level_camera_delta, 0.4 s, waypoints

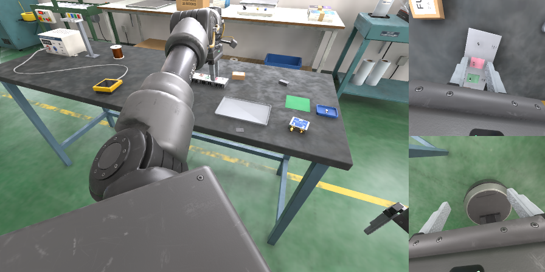R 362 398 103, 0 100 0, 40 0 -92, 110. L 47 382 821, 9 99 -5, -39 -1 -92, 34. Camera 1219, 0 67 74, 100 0 0

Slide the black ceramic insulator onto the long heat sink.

R500500500 L510470440501499500500
